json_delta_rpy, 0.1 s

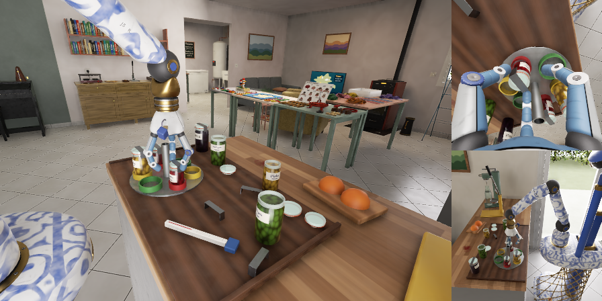R 451 109 95, 0 0 -100, -51 86 0, 59, tips 0 -38 147, 32 18 146, -33 19 146. Base. Camera 244 -432 366, 54 75 -38, 81 -58 3

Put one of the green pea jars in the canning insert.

{"arm": {"position": {"x": 3.4, "y": -10.2, "z": 11.1}, "rotation": {"roll": 0.0, "pitch": 0.0, "yaw": -2.0}, "grip": 0.46}}
